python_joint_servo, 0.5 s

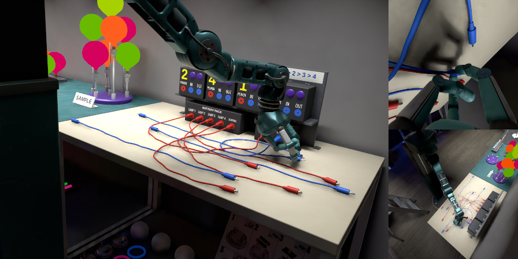R joints 26 43 40 2 -85 56, 557 -311 25, 9 -61 -79, 11 -78 62, 21, tips 0 30 107, 12 7 150, -11 6 150. Torso joints 684. Base. Camera -373 -567 367, 80 52 -29, 56 -82 8
arm.servo_j([0.453, 0.757, 0.702, 0.030, -1.478, 0.970])
arm.gripper.move(0.021)
arm.move_thumb(0.000, 0.030, 0.107)
arm.move_index(0.012, 0.007, 0.150)
arm.move_middle(-0.011, 0.006, 0.150)
torso.move(0.684)
base.move(0.000, 0.000, 0.000)

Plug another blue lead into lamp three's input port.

arm.servo_j([0.441, 0.705, 0.999, 0.030, -1.724, 0.933])
arm.move_index(-0.011, -0.006, 0.134)
arm.move_middle(0.011, -0.006, 0.134)
